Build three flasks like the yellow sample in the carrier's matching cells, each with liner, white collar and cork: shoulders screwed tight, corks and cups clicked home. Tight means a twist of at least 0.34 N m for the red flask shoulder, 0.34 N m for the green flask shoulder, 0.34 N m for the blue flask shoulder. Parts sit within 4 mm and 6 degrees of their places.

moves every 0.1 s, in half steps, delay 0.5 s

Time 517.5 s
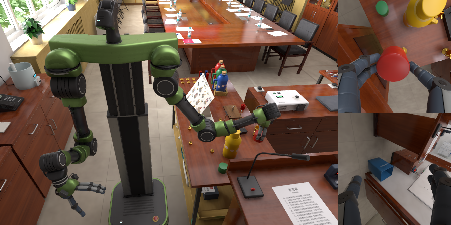C539 R419718367578560481562430534126t500425646i512574647m488574647e387725451 L637726477500600500535500594051t500533644i512465646m488465647e553706465

B484501500
B480502500
L497498506 B476502500
B471502500
B467502500
B463503499
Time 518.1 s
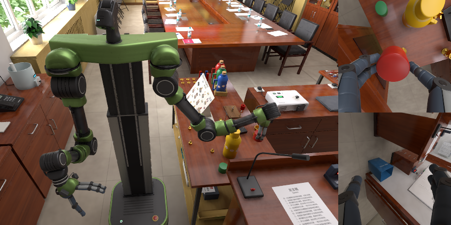C539 R419718368578560482562430534126t500425646i512574647m488574647e387725454 L637726478500600501535500594051t500533644i512465646m488465647e553706467

B459503499
B454503500
B451503500
B447504500
B444504499
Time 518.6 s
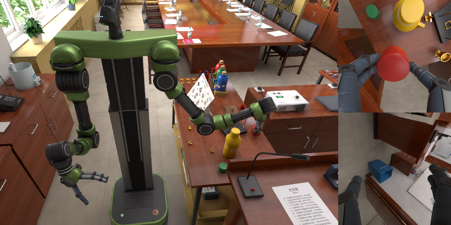C539 R419718382578560482562430534126t500425646i512574647m488574647e386725467 L637726492500600500535500594051t500533644i512465646m488465647e553706481

B441504499
Lt500469489m500529492 B438505499
B435505500
B432505500
B430505500
